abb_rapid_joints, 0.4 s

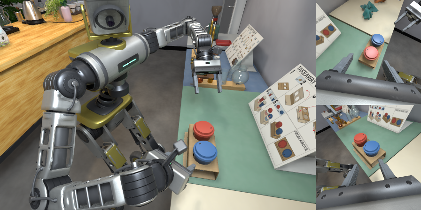R joints 23 41 -8 112 -86 87 -46, 416 -164 166, 12 80 -59, 99 -15 0, 58. L joints 107 78 -101 137 -89 46 8, 383 154 226, 42 -57 -71, -80 -60 0, 86. Torso joints 351. Base. Camera 504 -451 612, -40 67 -62, 86 51 0
T_ROB_R: MoveAbsJ [23.0,41.2,-7.8,111.5,-85.7,87.4,-45.6], vmax, fine, tool0;
T_ROB_R: g_MoveTo 58.1;
T_ROB_L: MoveAbsJ [107.2,77.8,-101.1,137.1,-88.9,46.4,8.2], vmax, fine, tool0;
T_ROB_L: g_MoveTo 85.7;
Set_torso [350.7];
Set_base [0.0,0.0,0.0];

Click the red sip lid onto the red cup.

Stop;
